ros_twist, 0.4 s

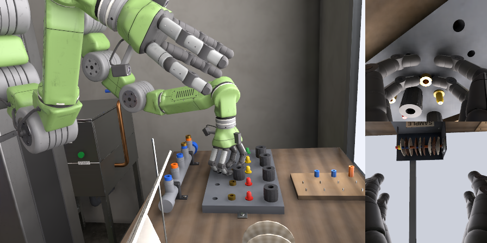R 568 -362 367, 82 0 -57, 0 100 0, 126, tips 18 -74 147, 18 74 147, -18 74 147, -18 -74 147. L 539 75 -2, 0 0 -100, 57 82 0, 18, tips 18 18 131, 18 -16 131, -18 -16 131, -18 16 131. Base. Camera 613 -794 409, -22 94 -26, 97 20 -10

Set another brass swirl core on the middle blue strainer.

right_twist: {linear: {x: 0.000, y: 0.000, z: 0.000}, angular: {x: 0.00, y: 0.00, z: 0.00}}
right_gripper: {position: 0.126}
right_thumb: {thumb_x: 0.000, thumb_y: 0.000, thumb_z: 0.000}
right_index: {index_x: 0.000, index_y: 0.000, index_z: 0.000}
right_middle: {middle_x: 0.000, middle_y: 0.000, middle_z: 0.000}
right_ring: {ring_x: 0.000, ring_y: 0.000, ring_z: 0.000}
left_twist: {linear: {x: 0.000, y: 0.000, z: 0.000}, angular: {x: 0.00, y: 0.00, z: 0.00}}
left_gripper: {position: 0.004}
left_thumb: {thumb_x: 0.000, thumb_y: -0.012, thumb_z: 0.000}
left_index: {index_x: 0.000, index_y: 0.015, index_z: 0.000}
left_middle: {middle_x: 0.000, middle_y: -0.010, middle_z: 0.000}
left_ring: {ring_x: 0.000, ring_y: 0.010, ring_z: 0.000}
cmd_vel: {linear: {x: 0.000, y: 0.000}, angular: {z: 0.000}}
